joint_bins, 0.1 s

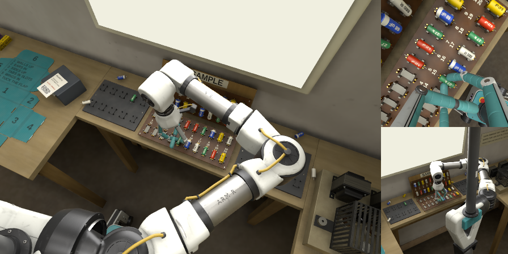R joints 93 48 -85 113 -97 100 71, 467 -180 26, 2 -16 -99, -99 11 -3, 37, tips 0 53 154, 10 5 199, -10 5 199. Torso joints 247. Base. Camera 95 -335 873, 45 13 -88, 24 -97 -2

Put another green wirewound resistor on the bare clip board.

128 128 128 128 128 128 128 32 128 128 128 128 128 128 128 128 128 128 128 128 128
